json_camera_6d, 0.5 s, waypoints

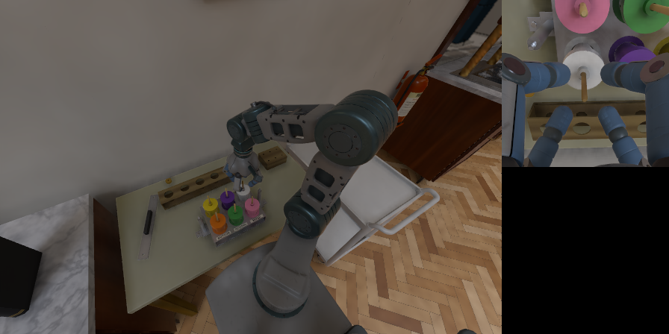R -32 52 727, -5 63 78, -96 -25 15, 46, tips 0 -33 157, 33 0 158, 0 33 157, -32 0 157. Base. Camera 755, 0 -65 -76
{"arm": {"position": [-0.032, 0.052, 0.727], "rotation": [-0.289, 0.736, -0.612, -0.956, -0.253, 0.147], "gripper": 0.046, "thumb": [0.000, -0.033, 0.157], "index": [0.033, 0.000, 0.158], "middle": [0.000, 0.033, 0.157], "ring": [-0.032, 0.000, 0.157]}, "base": [0.000, 0.000, 0.000]}

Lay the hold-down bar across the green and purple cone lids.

{"arm": {"position": [-0.123, 0.039, 0.677], "rotation": [-0.362, 0.714, -0.600, -0.931, -0.302, 0.204], "gripper": 0.046, "thumb": [0.000, -0.033, 0.157], "index": [0.033, 0.000, 0.157], "middle": [0.000, 0.032, 0.157], "ring": [-0.033, 0.000, 0.157]}, "base": [0.000, 0.000, 0.000]}
